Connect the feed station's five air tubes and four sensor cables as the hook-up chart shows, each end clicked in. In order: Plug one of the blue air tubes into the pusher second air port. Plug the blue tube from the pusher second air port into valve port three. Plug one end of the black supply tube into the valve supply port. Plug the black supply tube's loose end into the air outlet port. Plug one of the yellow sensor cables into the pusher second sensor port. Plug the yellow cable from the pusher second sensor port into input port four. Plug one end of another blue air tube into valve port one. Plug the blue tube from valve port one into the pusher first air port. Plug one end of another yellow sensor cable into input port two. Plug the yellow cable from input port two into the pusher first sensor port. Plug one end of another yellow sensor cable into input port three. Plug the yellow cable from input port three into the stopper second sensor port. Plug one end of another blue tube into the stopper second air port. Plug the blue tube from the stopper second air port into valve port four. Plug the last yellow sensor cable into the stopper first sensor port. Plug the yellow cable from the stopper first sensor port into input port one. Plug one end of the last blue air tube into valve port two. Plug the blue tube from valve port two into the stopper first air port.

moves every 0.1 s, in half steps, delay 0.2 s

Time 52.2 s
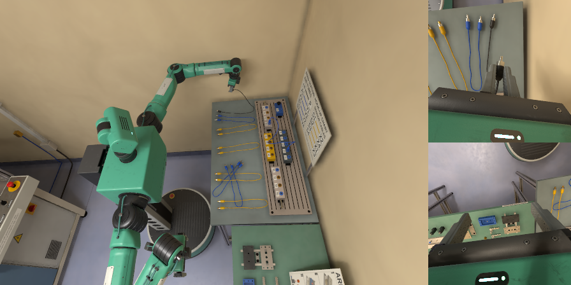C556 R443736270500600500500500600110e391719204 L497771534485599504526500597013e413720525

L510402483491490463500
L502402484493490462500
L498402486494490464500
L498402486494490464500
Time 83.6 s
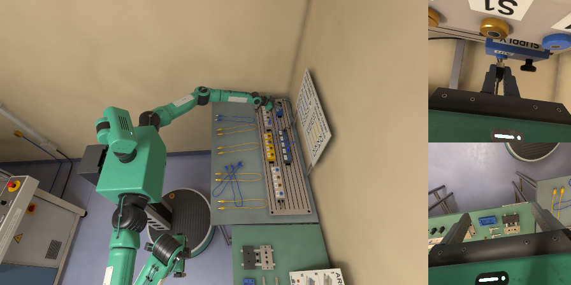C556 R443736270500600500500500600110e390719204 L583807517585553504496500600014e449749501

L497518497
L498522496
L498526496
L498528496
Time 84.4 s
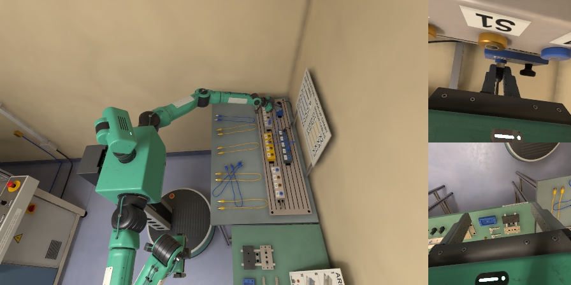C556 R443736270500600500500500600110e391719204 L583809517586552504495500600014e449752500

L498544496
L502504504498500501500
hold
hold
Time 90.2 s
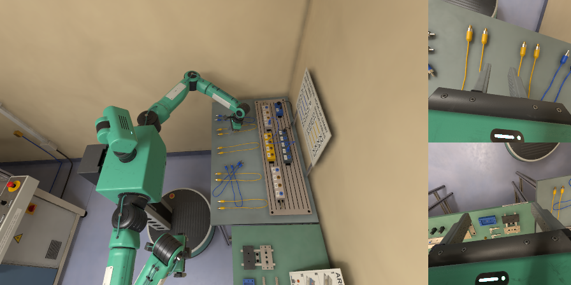C556 R443736270500600500500500600110e390718204 L487800461455589495488499599032e437729514

L449552465495498526500
L465552478496498517500
L480542489498500510500
L489530494
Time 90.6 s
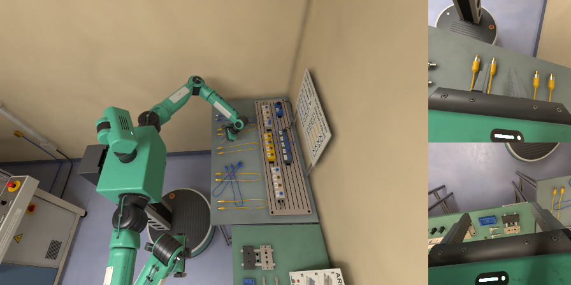C556 R443736270500600500500500600110e390719204 L474810451435576492487499599032e441736511

L497516497
L497506499500500500500
hold
L498498501
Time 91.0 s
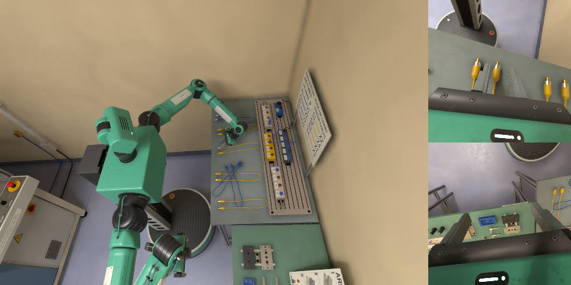C556 R443736270500600500500500600110e390719204 L471817450432573491487500599032e443740509

hold
hold
L497506499
L497516497
L497522497
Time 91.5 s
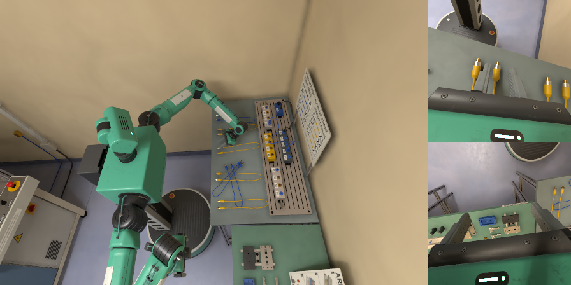C556 R443736270500600500500500600110e390719204 L471817450432573491487500599032e443740509

L499520498e510504492
L500518500
L498516501
L496510502
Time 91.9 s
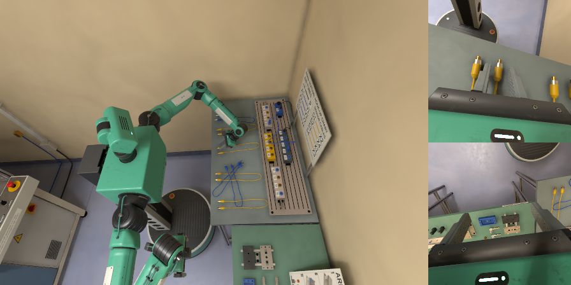C556 R443736270500600500500500600110e390719204 L471822449432572491487500599032e444742507

hold
hold
L498498501500498500468
hold
L498500501500500500500
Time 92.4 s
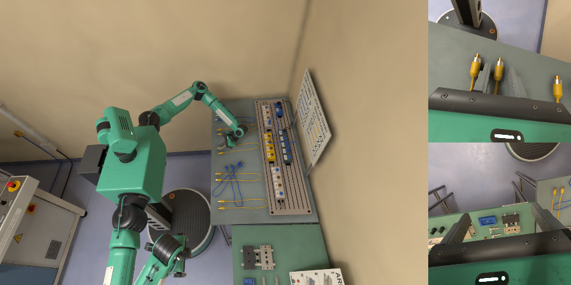C556 R443736270500600500500500600110e390719204 L471824449432573491487500599032e444742507

hold
L500492500
L503478501500500496500
L508458503501500491500
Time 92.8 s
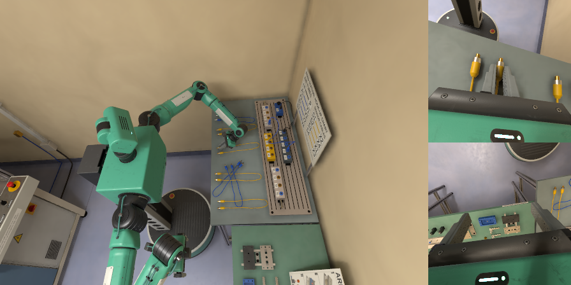C556 R443736270500600500500500600110e390719204 L471824449432572491487500599013e444742507

L516440507501500487500
L528434510502500480500
L540436514505500470500
L548440517505500465500
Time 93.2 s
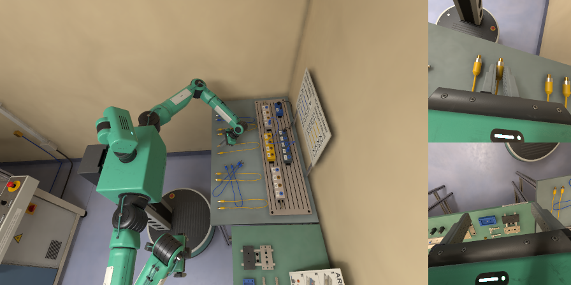C556 R443736270500600500500500600110e390719204 L473816450436576492487500599013e442738509

L551444520504500464500e483462516
L554450521504502462500
L559456521504502462500
L563466522505500461500
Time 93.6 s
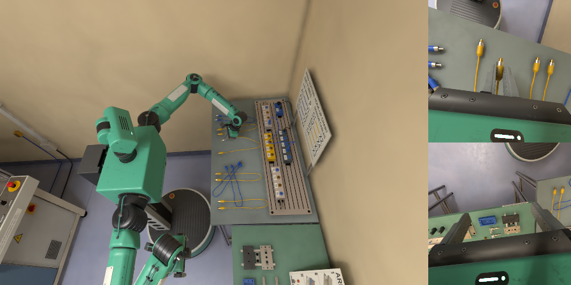C556 R443736270500600500500500600110e390719204 L483803453456590494487500599013e438731514

L568476524505500461500
L573482526504500462500
L577486529504500464500
L579488528504500462500e500492500
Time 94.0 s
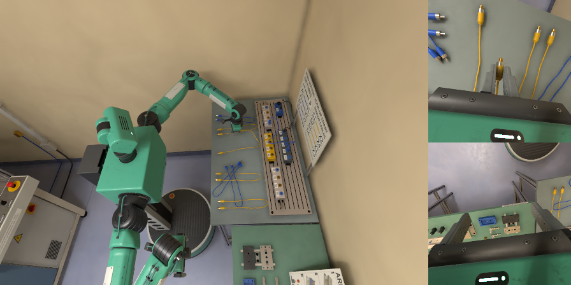C556 R443736270500600500500500600110e390719204 L497796458483598498487500599013e434727516

L579488528505502461500
L578488526505502461500
L578490526505500461500
L579490528504500462500
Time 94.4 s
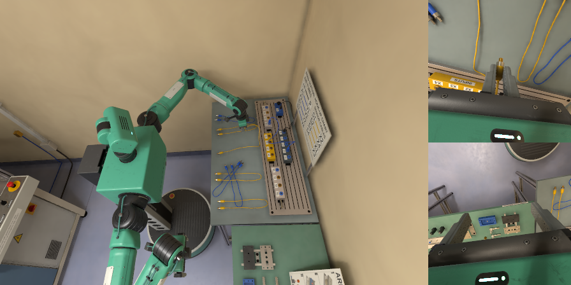C556 R443736270500600500500500600110e390719204 L514793464510600501488500599013e433725517

L577490529504500462500
L578492533503500460500
L581492538505500459500e500504500
L576498553504500464500
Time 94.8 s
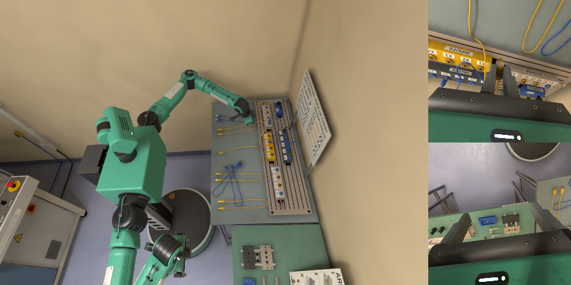C556 R443736270500600500500500600110e390719204 L533791470540592504488501599013e433728517

L572506570503500466500
L562518582503500471500
L554526588503500475500
L542532580502500480500
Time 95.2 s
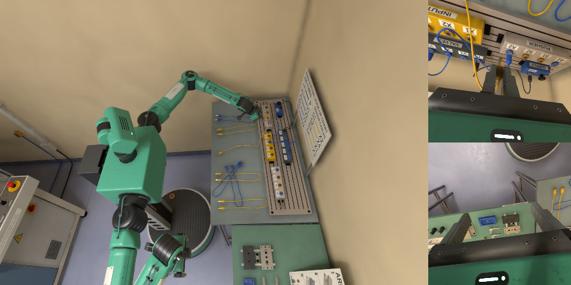C556 R443736270500600500500500600110e390719204 L548791481559580507488501599013e433729517

L530540561502500484500
L517540541501500491500
L509534522500500496500
L502522510
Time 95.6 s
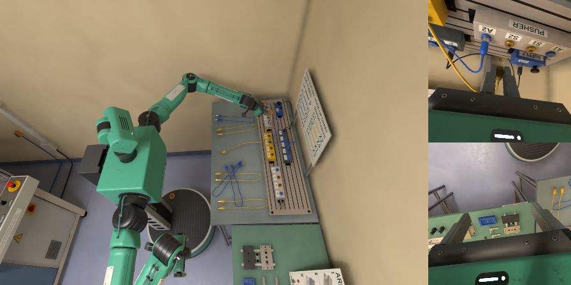C556 R443736270500600500500500600110e390719204 L557798497571570508488501599013e432734516

L499510503
hold
hold
hold
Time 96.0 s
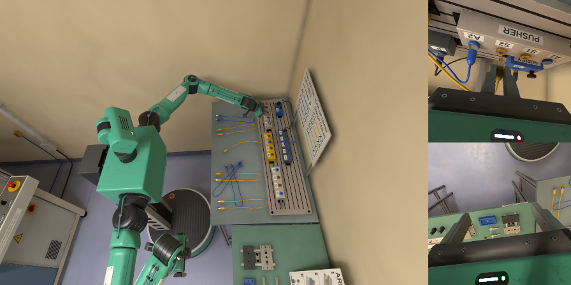C556 R443736270500600500500500600110e390719204 L559803500572569508489501599013e433736516

hold
hold
hold
hold
hold
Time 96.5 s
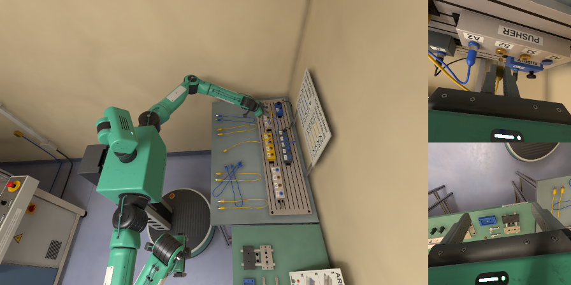C556 R443736270500600500500500600110e390719204 L559803500572569508488501599013e433736516

hold
hold
hold
hold
hold
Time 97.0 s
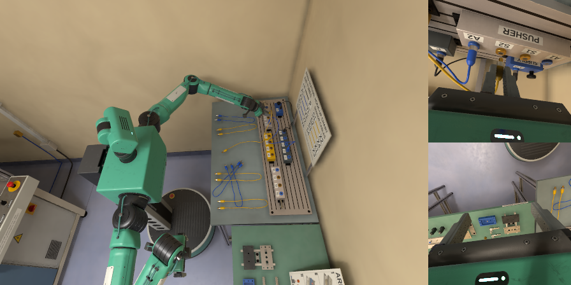C556 R443736270500600500500500600110e390719204 L559803500572569508488501599013e433736516

hold
hold
hold
hold
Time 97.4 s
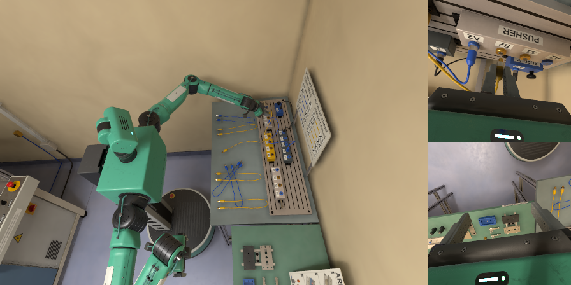C556 R443736270500600500500500600110e390719204 L559803500572569508488501599013e433736516

hold
L497498497501500497500
L494500496500500496500
L491502495500500496500
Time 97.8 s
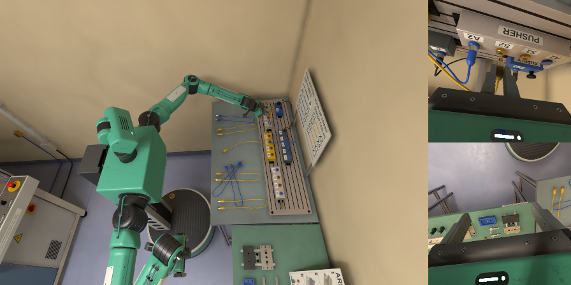C556 R443736270500600500500500600110e390719204 L559803500572569508488501599013e433736516

L492504497501500497500
L495506498e507496497
L497508499e509496496
L502504499e507502495
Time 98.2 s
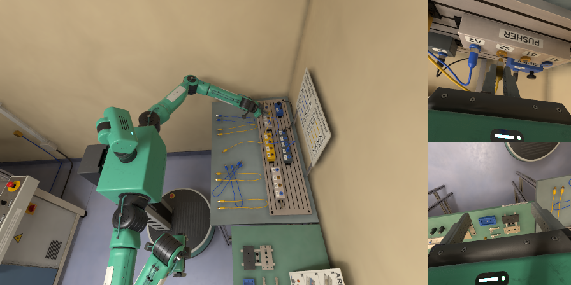C556 R443736270500600500500500600110e390719204 L558804499574567508488501599013e432737516

L503502501
L503502501
L500504500
L498506501
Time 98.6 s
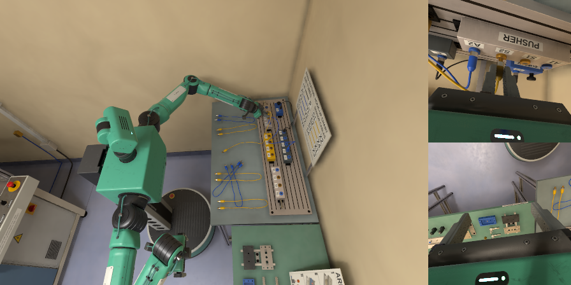C556 R443736270500600500500500600110e390719204 L558806499574567508488500599013e433737516

L498510501
L498512501
L498516501
L498520501
